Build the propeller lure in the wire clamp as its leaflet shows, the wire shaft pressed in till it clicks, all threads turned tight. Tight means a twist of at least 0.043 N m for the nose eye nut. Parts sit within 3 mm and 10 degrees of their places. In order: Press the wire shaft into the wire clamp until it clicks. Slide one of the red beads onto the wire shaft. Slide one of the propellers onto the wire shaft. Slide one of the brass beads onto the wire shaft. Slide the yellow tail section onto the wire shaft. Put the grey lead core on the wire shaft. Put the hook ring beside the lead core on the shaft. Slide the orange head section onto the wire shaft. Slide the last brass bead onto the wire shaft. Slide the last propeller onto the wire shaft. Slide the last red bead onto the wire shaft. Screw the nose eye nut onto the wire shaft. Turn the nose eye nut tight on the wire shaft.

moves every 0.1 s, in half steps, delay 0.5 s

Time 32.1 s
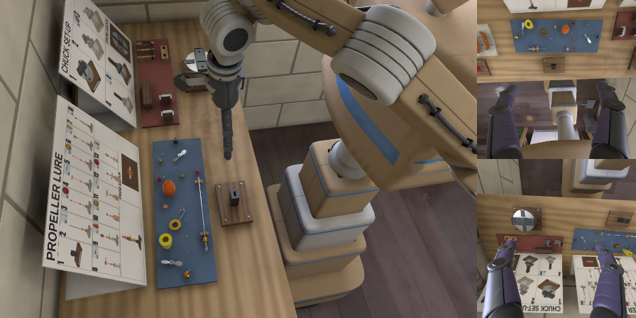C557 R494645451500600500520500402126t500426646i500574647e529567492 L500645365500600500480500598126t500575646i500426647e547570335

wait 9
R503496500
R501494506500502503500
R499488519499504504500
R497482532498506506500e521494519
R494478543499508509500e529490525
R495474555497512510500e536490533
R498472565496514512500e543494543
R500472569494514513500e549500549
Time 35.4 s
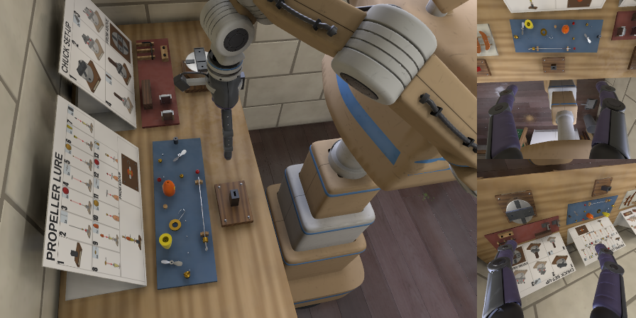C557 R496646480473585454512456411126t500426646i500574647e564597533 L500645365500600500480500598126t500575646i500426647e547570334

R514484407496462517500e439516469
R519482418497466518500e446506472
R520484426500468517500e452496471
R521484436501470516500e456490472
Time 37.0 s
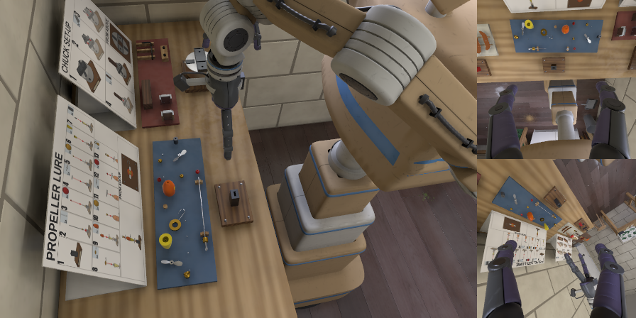C557 R504643425497571429582461458126t500426646i500574647e531612518 L500645365500600500480500598126t500575646i500426647e547570335

R505494496
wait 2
R507498493503494502500t500502500i500498500 L503504492500492503500t500498500i500503500
R512498486507488507500t500512500i500488500 L500512486499482504500t500488500i500512500e498500486
R516496477511482513500e473482479 L499520477498474506500t500488500i500512500
R521494471514478518500t500510499i500490499e469470471 L500524473500466507500t500490500i500511500
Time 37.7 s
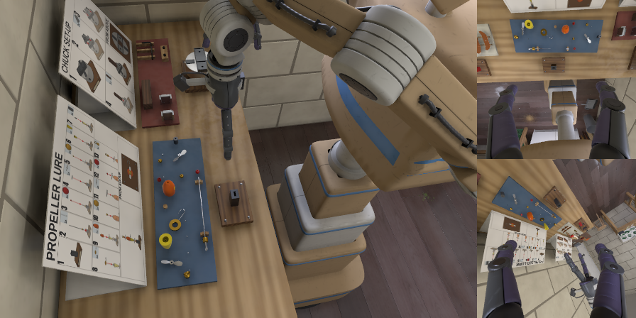C557 R504642425497571429582461457126t500426646i500574647e531612518 L500645365500600500480500598126t500575646i500426647e547570334

R522494469515476520500t500507499i500490499e470466466 L501524471500464507500t500493500i500511500
R522496469515474520500t500506500i500489500e471464465 L499526470499462509500t500494500i500511500e491510474
R524496470514474518500t500505500i500488500e474462464 L500526473499462509500t500495500i500511500e495508479
R524496470514474518500t500506500i500487498e475458460 L499528474499462509500t500494499i500511498e493512483
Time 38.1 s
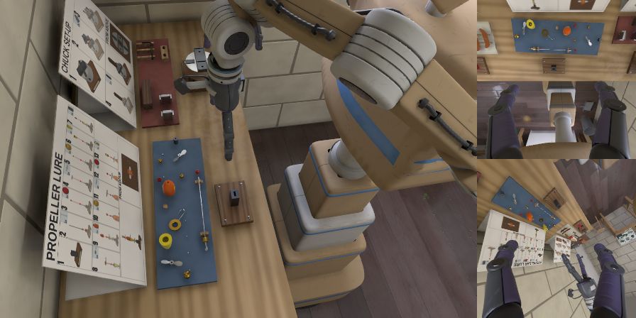C557 R505642424498572431584464460123t500430647i500569647e530611517 L499646364499600500474500597122t500570646i500431647e547570332

R522496472514476518500t500507500i500488493e478456458 L498526472499464509500t500493500i500511494
R520496472514478518500t500508500i500487487e482456460 L498526472499464509500t500492500i500512489
R519496477511482515500t500508499i500488486e487466466 L500526473499464509500t500492499i500513486
R514496483507486510500t500508496i500489491e493476475 L500526473499462509500t500492496i500511490
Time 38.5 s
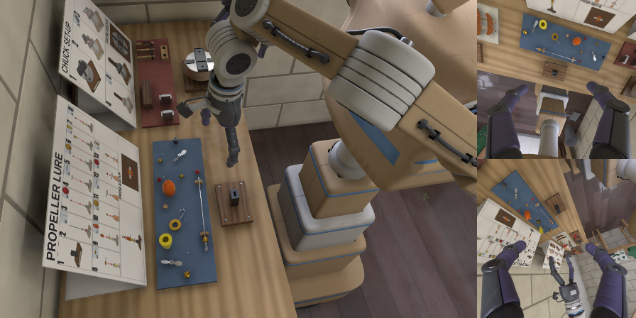C557 R508642419499579438594480473095t500442646i500555646e524604510 L498652358494600498450499587095t500558647i500446647e545571325

Rt500508492i500490496 L499526474499462509500t500492492i500510494
R505498496502498501500t500509489i500496499 L497526473497464508500t500491489i500509498
Rt500512489i500495500 L497526473498464506500t500489488i500506499
Rt500510492i500497500 L497526473500464507500t500491492i500505500e492514497
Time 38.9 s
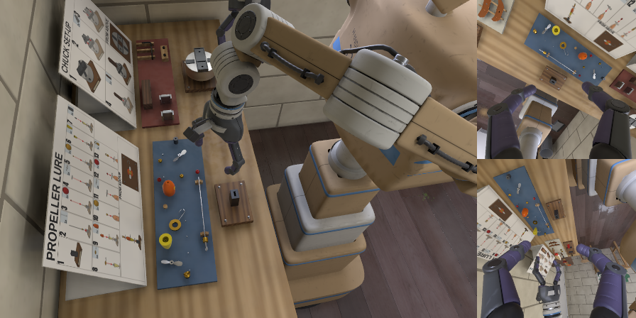C557 R513642413499585447599495489070t500451646i500538640e519594501 L497658353489599494428496569071t500549646i500461641e544574320

Rt500508496 L498526472499464509500t500493496i500505500e494508501
Rt500505499 L498526472499462509500t500495499e494512501
Rt500502501 L499526474499462509500t500495500
Rt500503500 L499526474499464509500t500493500
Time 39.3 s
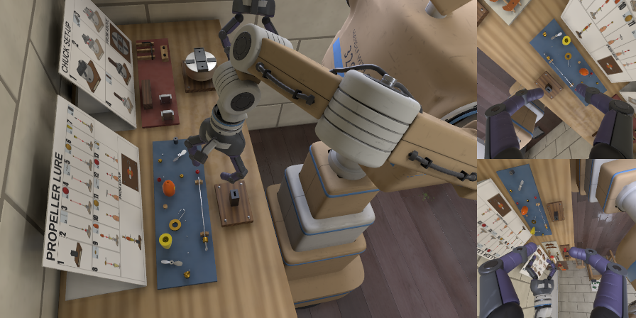C557 R514642411498587450600500496047t500462638i500526631e518591498 L496665347485598489412492546046t500538638i500475631e542578318

L498526472499464509500t500495499i500503499
L497524473497466508500t500491496i500512494
L498518479498472506500t500500499i500503499
L500514486499480504500t500494498i500509496
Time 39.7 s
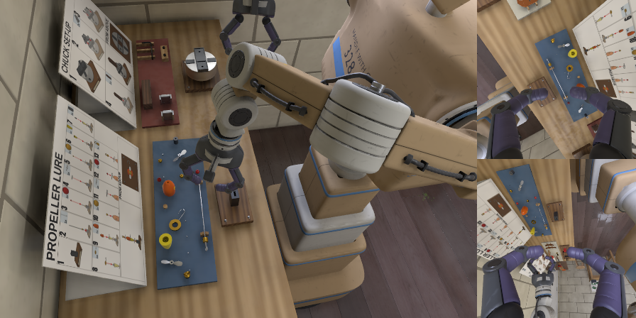C557 R514642411498587450600500496033t500473630i500523631e518591498 L495671341484597484403487520030t500527630i500481631e541581317

L503506490500490503500t500501502i500493503
L503500495499496502500i500493503
hold
R503496500
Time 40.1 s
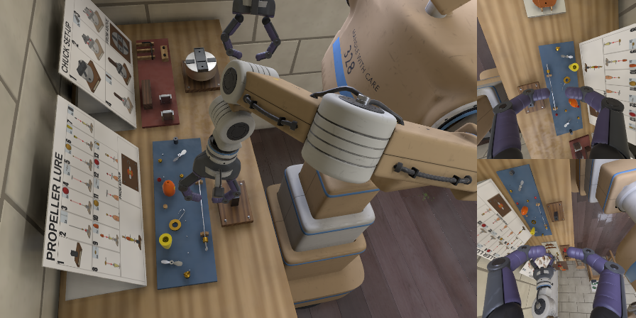C557 R514642411498587450600500496030t500476630i500523631e518591498 L493677336483596478402481494018t500520629i500485629e539586316

hold
hold
L504496498
L507496497
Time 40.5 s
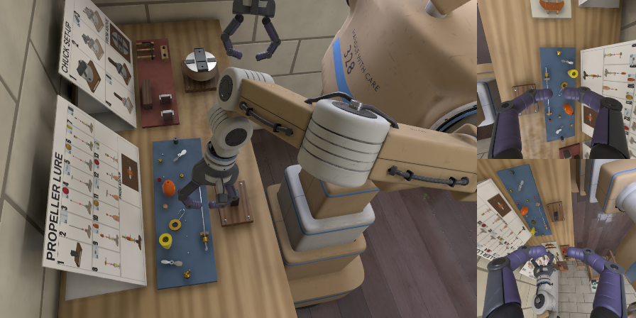C557 R514642411498587450600500496030t500476630i500523631e518591498 L493679334483596476403479485016t500518629i500485629e538588316

hold
R504498498
hold
hold
R504500498 L504500498
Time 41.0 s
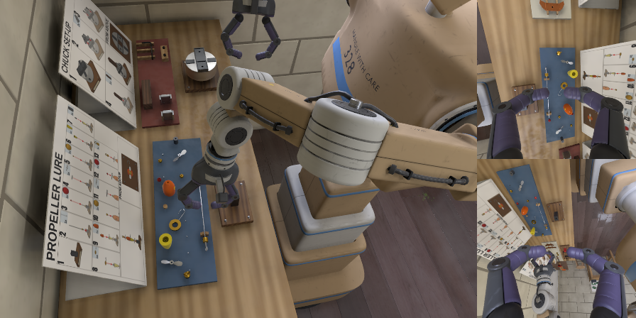C557 R514642411498587450600500496030t500476630i500523631e518591498 L493679334483595476403479485020t500519630i500482630e538588316

R504510498e493524495 L504510498e498522496
R502522497e489544492 L504522498e495542494
R502534497e489556492 L503536500e495554494
R502542497e490560493 L501544498e493558495
R503552500e489568495 L504554498e493566495
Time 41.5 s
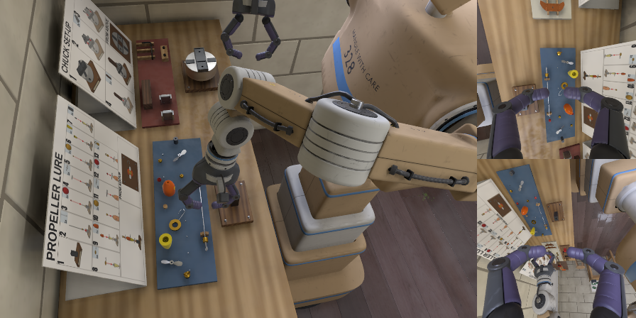C557 R514642411498587450600500496030t500476630i500523631e518591498 L494679334483595476403479485020t500519630i500482630e538588316

R503550500e490564493 L504548498e493562495
R504536498e493550495 L503536500e497550498
R504538498e493550495 L503538500e497550498
R504538498e493550495 L504538498e497550498
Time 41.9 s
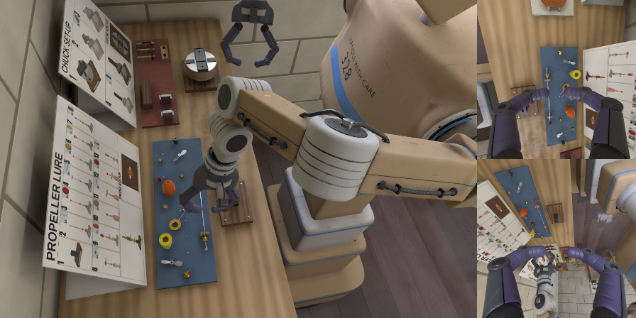C557 R514647411498587450600500496030t500476630i500523631e517599497 L494684334483596476403479485020t500519630i500482630e537595315

R504538498e493550495 L504538498e497550498
R504538498e493548495 L503538500e497550498
R504538498e493548495 L503538500e496548499
R501532498e495544497 L502534497e497544498
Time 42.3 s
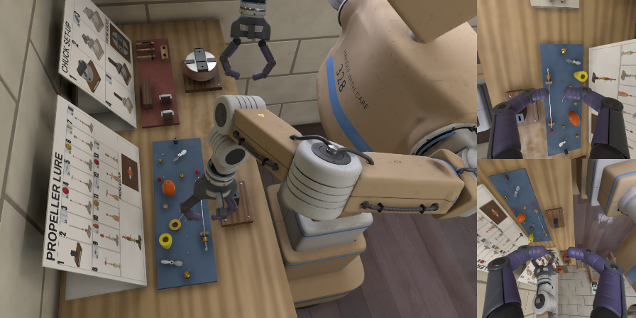C557 R514659411498587450600500496030t500476630i500523631e515611496 L494695334483596476403479485020t500519630i500482630e536607313

R501534498e495546497 L504534498e497544498
R504538498e493548495 L503538500e497546500
R504538498e495548497 L503540500e497544500
R504534498e495544497 L501536498e497542500
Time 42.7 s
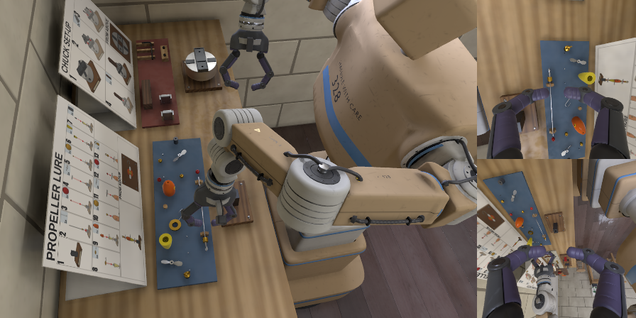C557 R514668411498587450600500496030t500476630i500523631e514622495 L494704334483596476403479485020t500519630i500482630e536618313

R503524500e497534498 L501524498e498534499
R503510500e498518499 Le500518500
hold
R504498498
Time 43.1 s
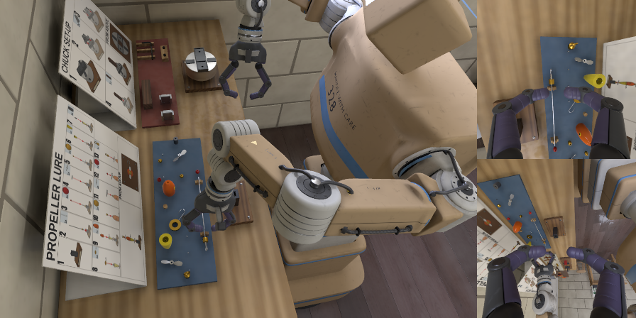C557 R514676411498587450600500496030t500476630i500523631e513631495 L494713334483596476403479485020t500519630i500482630e535627312

hold
hold
L503504500
L503522500e498508503
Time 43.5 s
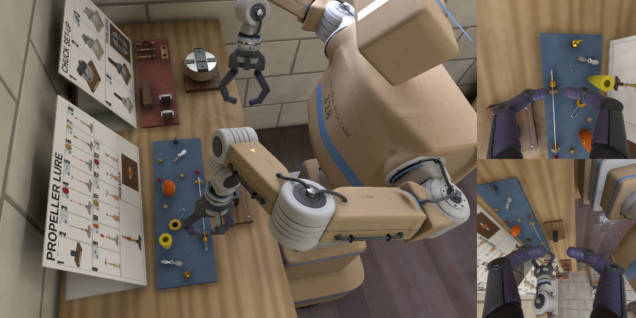C557 R514681411498587450600500496030t500476630i500523631e513638494 L493717334483595476403479485020t500519630i500482630e535634312

L503540500e496512509
L502548501e496514509
L500548503502500501500e495514514
L500540500
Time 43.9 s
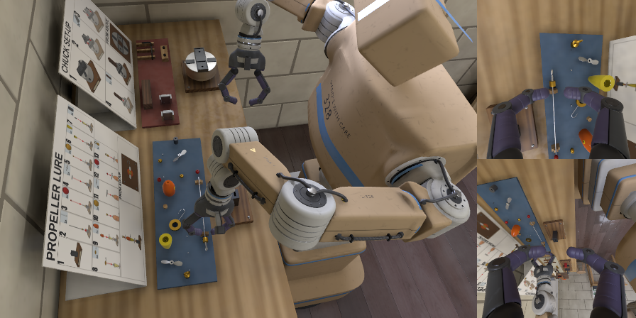C557 R514681411498587450600500496030t500476630i500523631e513638494 L493717334483595476403479485020t500519630i500482630e535633312

L501526498
L503514500
hold
hold
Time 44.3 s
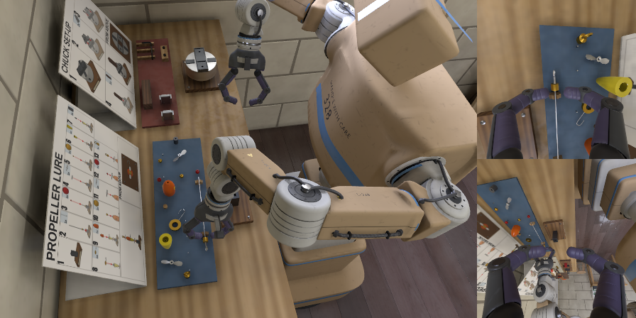C557 R514681411498587450600500496030t500476630i500523631e513638494 L493727334483596476403479485020t500519630i500482630e534636314

Lt500494500i500505500
hold
Lt500495500i500505500
Lt500502500i500505500
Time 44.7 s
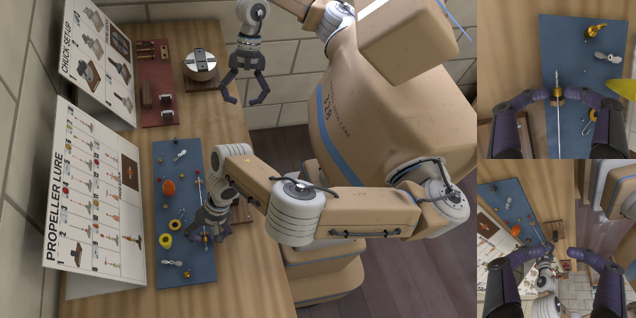C557 R514681411498587450600500496030t500476630i500523631e513638494 L493732334483596476403479484020t500519630i500482630e534639315

L504498498i500505500
Lt500498498i500503498
Lt500491495i500510493
Lt500485491i500517487
L503496500t500486491i500520486
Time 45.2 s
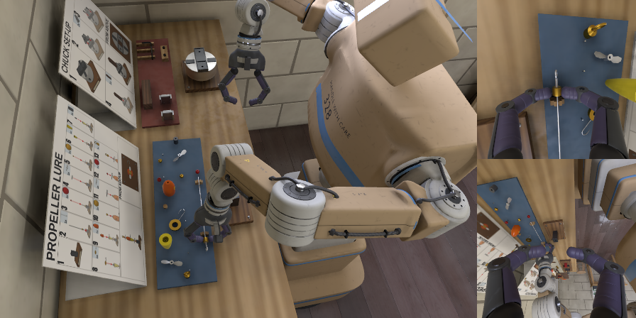C557 R514681411498587450600500496030t500476630i500523631e513638494 L493732334483596476404479484012t500514630i500486630e534639315

L503486500t500486492i500520487
L503474500e504478501
L506464502506502499500e508464496
L508460506511502498500e511466481
